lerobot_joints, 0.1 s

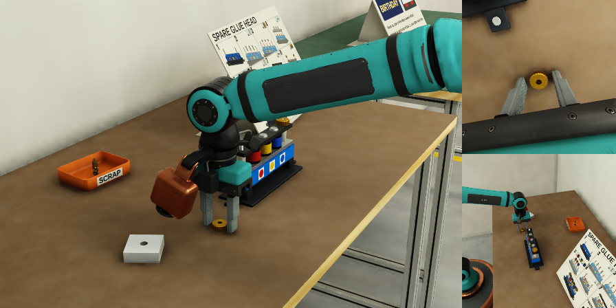R joints 9 -9 117 0 71 -85, 547 -77 15, 0 0 -100, -97 24 0, 42. Camera 205 878 573, 29 -87 -39, -95 -31 -1
{"j1.pos": 9.0, "j2.pos": -8.6, "j3.pos": 117.4, "j4.pos": -0.1, "j5.pos": 70.9, "j6.pos": -85.2, "grip.pos": 39}

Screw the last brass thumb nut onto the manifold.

{"j1.pos": 9.0, "j2.pos": -8.5, "j3.pos": 117.4, "j4.pos": -0.1, "j5.pos": 71.0, "j6.pos": -85.2, "grip.pos": 2}
